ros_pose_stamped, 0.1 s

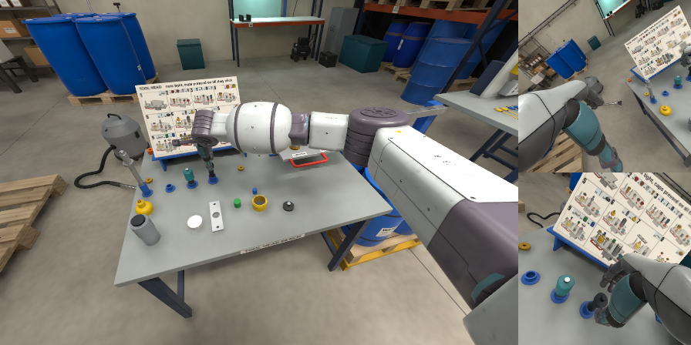R 868 34 117, -1 0 -100, 100 3 -1, 48, tips 21 24 153, 34 92 154, 9 91 155. L 636 544 433, 1 0 -100, -100 -1 -1, 119, tips 21 14 152, 30 -130 154, 6 -130 154. Base. Head -14 44. Camera 219 -20 647, 70 -18 -69, -24 -97 0
right_pose: {position: {x: 0.8676, y: 0.0344, z: 0.1175}, orientation: {x: -0.695, y: -0.719, z: 0.001, w: 0.005}}
right_gripper: {position: 0.0478}
right_thumb: {thumb_x: 0.0215, thumb_y: 0.0236, thumb_z: 0.1533}
right_index: {index_x: 0.0340, index_y: 0.0921, index_z: 0.1545}
right_middle: {middle_x: 0.0089, middle_y: 0.0915, middle_z: 0.1547}
left_pose: {position: {x: 0.6356, y: 0.5439, z: 0.4335}, orientation: {x: -0.709, y: 0.705, z: -0.003, w: 0.001}}
left_gripper: {position: 0.1190}
left_thumb: {thumb_x: 0.0214, thumb_y: 0.0135, thumb_z: 0.1519}
left_index: {index_x: 0.0299, index_y: -0.1296, index_z: 0.1536}
left_middle: {middle_x: 0.0058, middle_y: -0.1301, middle_z: 0.1545}
base: {forward: 0.0000, left: 0.0000, turn_left: 0.000}
head: {pan: -0.246, tilt: 0.766}

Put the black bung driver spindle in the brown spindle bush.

right_pose: {position: {x: 0.8676, y: 0.0344, z: 0.1045}, orientation: {x: -0.696, y: -0.718, z: 0.000, w: 0.004}}
right_gripper: {position: 0.0396}
right_thumb: {thumb_x: 0.0215, thumb_y: 0.0276, thumb_z: 0.1533}
right_index: {index_x: 0.0340, index_y: 0.0871, index_z: 0.1545}
right_middle: {middle_x: 0.0089, middle_y: 0.0865, middle_z: 0.1547}
left_pose: {position: {x: 0.6355, y: 0.5441, z: 0.4335}, orientation: {x: -0.709, y: 0.705, z: -0.003, w: 0.001}}
